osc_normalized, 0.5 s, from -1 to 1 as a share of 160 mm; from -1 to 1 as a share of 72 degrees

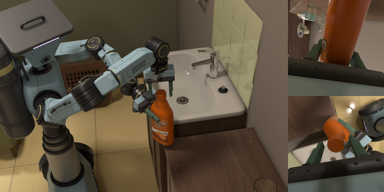R 459 -370 276, 2 -4 -100, -96 27 -3, 66. L 462 -375 169, 43 -87 -26, 90 44 0, 63. Camera 104 -1406 1141, 21 76 -62, 95 -31 -6

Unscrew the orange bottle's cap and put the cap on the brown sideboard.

[0.001, 0.002, -0.001, 0.033, 0.005, -0.408, -0.20, 0.000, 0.000, 0.000, 0.000, 0.000, 0.000, -0.04]
